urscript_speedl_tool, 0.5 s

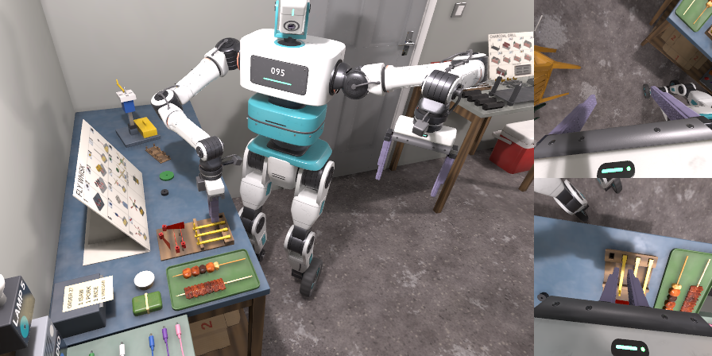R -136 808 850, 0 100 0, 34 0 -94, 20. L 385 546 723, 0 100 0, -89 0 45, 128. Base. Camera 871, 3 60 80, 100 -5 0

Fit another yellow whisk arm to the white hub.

speedl(in_tool([-0.003, 0.001, 0.063, 0.00, 0.00, 0.00]), a=5) # right
rq_move(215) # right
speedl(in_tool([0.000, 0.000, 0.000, 0.00, 0.00, 0.00]), a=5) # left
rq_move(0) # left
set_base([0.000, 0.000, 0.000])
